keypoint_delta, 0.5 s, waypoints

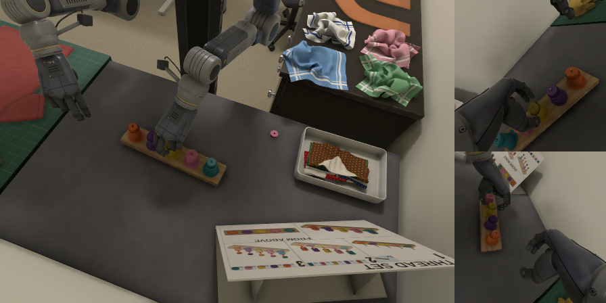R -323 592 448, 2 100 -3, 43 -4 -90, 39, tips 15 19 125, 24 74 126, 6 73 126, -10 40 66, -22 39 59. L -97 664 394, -2 100 -3, 57 4 82, 40, tips 15 -19 125, 24 -74 126, 6 -74 126, -10 -41 64, -22 -40 58. Base. Camera 740, 8 87 49, 100 -9 0

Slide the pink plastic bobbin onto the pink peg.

R500500500t500500500i500500500m500500500r500500500l500500500 L505479502497500496503501502t500499500i500500500m500500500r500500501l500501501 B500500500
